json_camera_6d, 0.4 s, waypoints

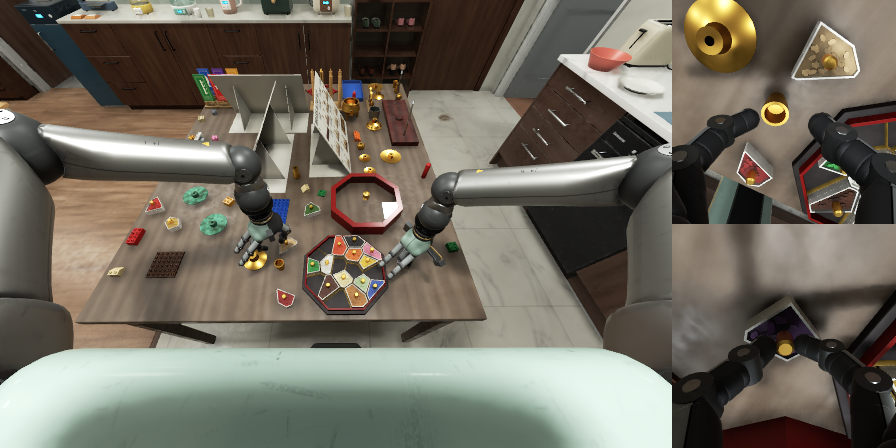R 239 109 744, -2 57 82, -84 43 -32, 12, tips 0 -15 145, 23 102 129, 0 15 147, -23 99 132. L -196 61 696, -4 54 84, 86 -40 30, 35, tips 0 27 145, 23 -102 130, 0 -26 147, -23 -102 129. Base. Head 0 56. Camera 724, 0 -56 -83
{"right": {"position": [0.239, 0.109, 0.744], "rotation": [0.535, 0.699, -0.475, -0.845, 0.430, -0.319], "gripper": 0.012, "thumb": [0.000, -0.015, 0.145], "index": [0.023, 0.102, 0.129], "middle": [0.000, 0.015, 0.147], "ring": [-0.023, 0.099, 0.132]}, "left": {"position": [-0.196, 0.061, 0.696], "rotation": [-0.503, -0.736, 0.453, 0.863, -0.403, 0.305], "gripper": 0.035, "thumb": [0.000, 0.027, 0.145], "index": [0.023, -0.102, 0.130], "middle": [0.000, -0.026, 0.147], "ring": [-0.023, -0.102, 0.129]}, "base": [0.000, 0.000, 0.000], "head": [-0.002, 0.972]}

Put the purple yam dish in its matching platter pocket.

{"right": {"position": [0.234, 0.069, 0.684], "rotation": [0.578, 0.675, -0.458, -0.816, 0.466, -0.343], "gripper": 0.000, "thumb": [0.000, -0.004, 0.140], "index": [0.023, 0.096, 0.134], "middle": [0.000, -0.003, 0.138], "ring": [-0.023, 0.094, 0.136]}, "left": {"position": [-0.307, 0.031, 0.716], "rotation": [-0.610, -0.699, 0.374, 0.789, -0.495, 0.364], "gripper": 0.036, "thumb": [0.000, 0.028, 0.145], "index": [0.023, -0.103, 0.129], "middle": [0.000, -0.026, 0.147], "ring": [-0.023, -0.102, 0.129]}, "base": [0.000, 0.000, 0.000], "head": [0.001, 0.970]}
